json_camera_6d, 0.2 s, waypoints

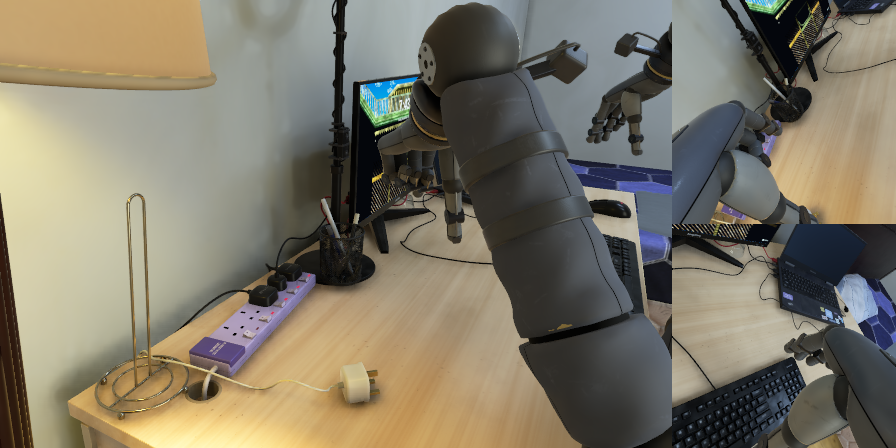R 516 -151 915, -2 94 34, -16 -34 93, 96, tips 15 -12 123, 21 106 124, 4 106 125, -13 107 122, -28 104 102. L 113 -19 567, 12 84 53, 23 50 -84, 62, tips 15 6 125, 15 -99 126, 6 -44 74, -10 -40 66, -21 -39 59. Camera 452, 2 -94 -34
{"right": {"position": [0.516, -0.151, 0.915], "rotation": [-0.986, 0.035, -0.162, -0.164, -0.342, 0.925], "gripper": 0.096, "thumb": [0.015, -0.012, 0.123], "index": [0.021, 0.106, 0.124], "middle": [0.004, 0.106, 0.125], "ring": [-0.013, 0.107, 0.122], "little": [-0.028, 0.104, 0.102]}, "left": {"position": [0.113, -0.019, 0.567], "rotation": [0.966, -0.220, 0.137, 0.232, 0.495, -0.837], "gripper": 0.062, "thumb": [0.015, 0.006, 0.125], "index": [0.015, -0.099, 0.126], "middle": [0.006, -0.044, 0.074], "ring": [-0.010, -0.040, 0.066], "little": [-0.021, -0.039, 0.059]}}

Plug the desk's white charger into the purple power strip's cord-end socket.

{"right": {"position": [0.516, -0.151, 0.916], "rotation": [-0.986, 0.035, -0.162, -0.164, -0.342, 0.925], "gripper": 0.096, "thumb": [0.015, -0.012, 0.123], "index": [0.021, 0.106, 0.124], "middle": [0.004, 0.106, 0.125], "ring": [-0.013, 0.107, 0.122], "little": [-0.028, 0.104, 0.102]}, "left": {"position": [0.081, 0.020, 0.552], "rotation": [0.939, -0.331, 0.100, 0.268, 0.516, -0.814], "gripper": 0.050, "thumb": [0.015, -0.005, 0.127], "index": [0.015, -0.087, 0.128], "middle": [0.006, -0.044, 0.073], "ring": [-0.010, -0.040, 0.066], "little": [-0.021, -0.039, 0.058]}}
